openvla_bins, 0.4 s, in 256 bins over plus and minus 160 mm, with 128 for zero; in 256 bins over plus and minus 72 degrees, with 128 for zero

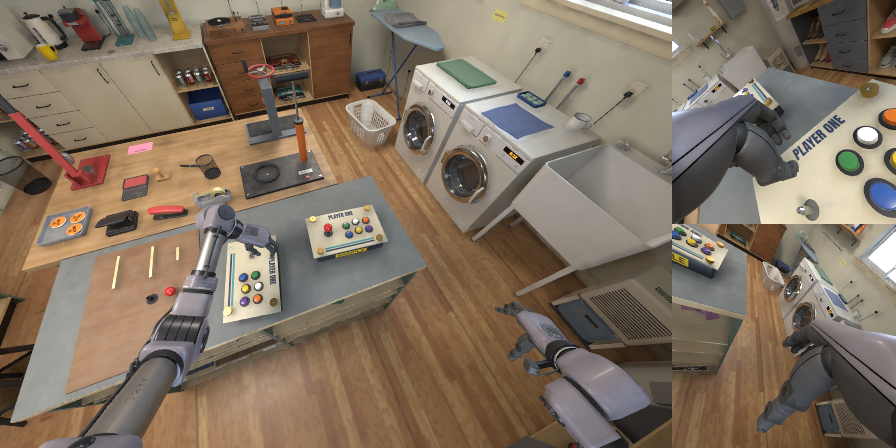R 459 290 600, 0 54 84, 20 -83 53, 96, tips 15 -12 123, 26 105 124, 5 106 125, -16 106 122, -40 102 103. L -260 107 818, 3 59 81, -100 5 1, 33, tips 15 -23 124, 23 -71 125, 5 -71 125, -11 -40 66, -27 -38 59. Base. Head 11 57. Camera 855, 0 -54 -84

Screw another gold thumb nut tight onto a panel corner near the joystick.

128 128 128 128 128 128 255 128 128 128 128 128 128 128 128 128 128 128 128 128 128 128 128 128 128 128 128 128 87 128 128 128 128 128 128 128 128 128 128 128 128 128 128 128 170 178 121 128 128
